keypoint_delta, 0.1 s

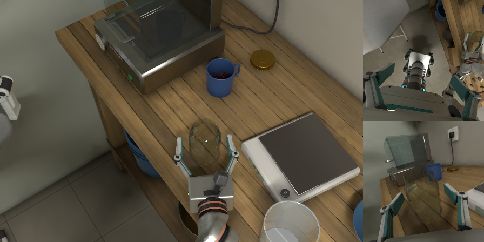R 33 865 528, -6 13 99, 100 0 6, 110. L -330 472 340, 0 100 0, 100 0 0, 144. Camera 926, -2 83 56, 100 3 0

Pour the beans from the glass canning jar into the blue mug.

R503484455500500499500500500 L500500500
